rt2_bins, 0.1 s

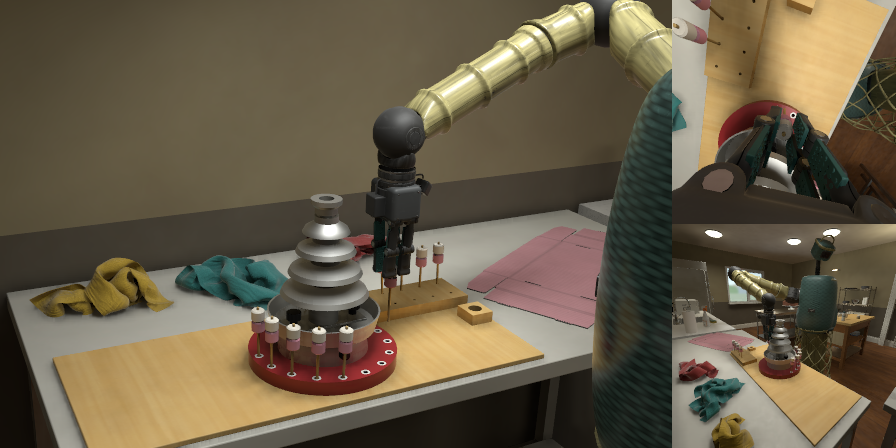R 610 -194 168, 0 0 -100, -87 49 -1, 19. Base. Camera -53 1019 715, 51 -79 -33, -84 -55 3

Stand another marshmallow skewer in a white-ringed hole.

0 119 144 128 128 128 128 221 128 128 128
